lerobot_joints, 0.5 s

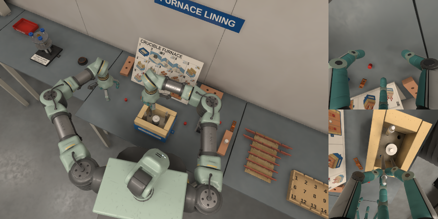R joints 92 1 -88 82 -125 113 74, 482 78 969, -1 0 -100, -87 49 1, 7, tips 0 -10 145, 11 6 146, -10 6 146. L joints 85 48 -93 78 -123 99 76, 564 358 881, 1 0 -100, 25 97 0, 94, tips 0 55 147, 48 -28 147, -48 -27 147. Torso joints 358. Base. Camera -28 -37 1953, 45 3 -89, 19 -98 6
{"right_j1.pos": 91.8, "right_j2.pos": 1.3, "right_j3.pos": -87.7, "right_j4.pos": 82.3, "right_j5.pos": -125.2, "right_j6.pos": 112.8, "right_j7.pos": 73.7, "right_grip.pos": 5, "right_thumb_x.pos": 0.0, "right_thumb_y.pos": -9.9, "right_thumb_z.pos": 145.1, "right_index_x.pos": 10.9, "right_index_y.pos": 6.4, "right_index_z.pos": 145.5, "right_middle_x.pos": -10.2, "right_middle_y.pos": 5.7, "right_middle_z.pos": 145.9, "left_j1.pos": 84.7, "left_j2.pos": 48.3, "left_j3.pos": -92.7, "left_j4.pos": 78.4, "left_j5.pos": -122.8, "left_j6.pos": 98.9, "left_j7.pos": 75.6, "left_grip.pos": 66, "left_thumb_x.pos": 0.0, "left_thumb_y.pos": 55.0, "left_thumb_z.pos": 147.0, "left_index_x.pos": 47.8, "left_index_y.pos": -27.8, "left_index_z.pos": 146.7, "left_middle_x.pos": -48.0, "left_middle_y.pos": -27.3, "left_middle_z.pos": 146.8, "t1.pos": 358.4, "forward.pos": 0.0, "left.pos": 0.0, "turn_left.pos": 0.0}

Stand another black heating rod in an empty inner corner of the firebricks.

{"right_j1.pos": 89.2, "right_j2.pos": 0.7, "right_j3.pos": -87.8, "right_j4.pos": 78.5, "right_j5.pos": -125.0, "right_j6.pos": 110.3, "right_j7.pos": 71.6, "right_grip.pos": 14, "right_thumb_x.pos": 0.0, "right_thumb_y.pos": 11.5, "right_thumb_z.pos": 131.3, "right_index_x.pos": -18.8, "right_index_y.pos": -9.1, "right_index_z.pos": 121.5, "right_middle_x.pos": 19.2, "right_middle_y.pos": -10.8, "right_middle_z.pos": 121.0, "left_j1.pos": 84.7, "left_j2.pos": 48.3, "left_j3.pos": -92.7, "left_j4.pos": 78.5, "left_j5.pos": -122.8, "left_j6.pos": 98.9, "left_j7.pos": 75.6, "left_grip.pos": 67, "left_thumb_x.pos": 0.0, "left_thumb_y.pos": 54.8, "left_thumb_z.pos": 146.9, "left_index_x.pos": 48.3, "left_index_y.pos": -28.0, "left_index_z.pos": 146.4, "left_middle_x.pos": -48.4, "left_middle_y.pos": -27.4, "left_middle_z.pos": 146.8, "t1.pos": 358.4, "forward.pos": 0.0, "left.pos": -0.1, "turn_left.pos": 0.0}
